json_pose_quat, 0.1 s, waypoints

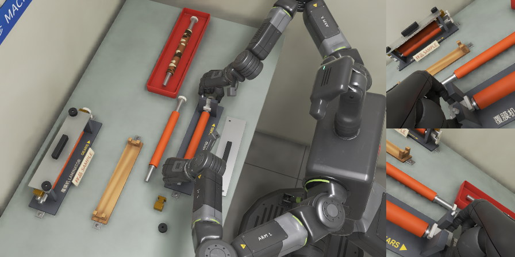R 467 -149 61, 0 11 -99, 100 -1 0, 12, tips 15 27 124, 15 63 126, 7 45 63, -10 42 56, -22 42 51. L 469 152 62, -2 -9 -100, -100 0 2, 13, tips 15 -26 124, 15 -62 126, 7 -45 63, -10 -42 56, -22 -42 51. Base. Camera 219 784 1456, 16 -49 -85, -95 -33 1
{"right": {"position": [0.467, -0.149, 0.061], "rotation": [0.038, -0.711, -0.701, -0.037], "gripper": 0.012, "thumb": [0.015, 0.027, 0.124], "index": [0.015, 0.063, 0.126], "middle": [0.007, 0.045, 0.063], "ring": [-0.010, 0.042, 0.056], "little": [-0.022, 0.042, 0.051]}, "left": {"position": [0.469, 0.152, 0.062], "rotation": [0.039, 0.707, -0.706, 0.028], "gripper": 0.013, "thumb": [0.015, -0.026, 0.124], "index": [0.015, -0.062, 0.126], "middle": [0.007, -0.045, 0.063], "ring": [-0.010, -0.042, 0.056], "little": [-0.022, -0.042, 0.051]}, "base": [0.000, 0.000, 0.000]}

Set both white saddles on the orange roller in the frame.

{"right": {"position": [0.467, -0.149, 0.059], "rotation": [0.040, -0.706, -0.706, -0.038], "gripper": 0.000, "thumb": [0.015, 0.026, 0.124], "index": [0.015, 0.062, 0.126], "ring": [-0.010, 0.042, 0.057], "little": [-0.021, 0.040, 0.052]}, "left": {"position": [0.469, 0.152, 0.061], "gripper": 0.000, "thumb": [0.016, -0.026, 0.124], "index": [0.015, -0.060, 0.126], "ring": [-0.010, -0.042, 0.057], "little": [-0.021, -0.041, 0.051]}}
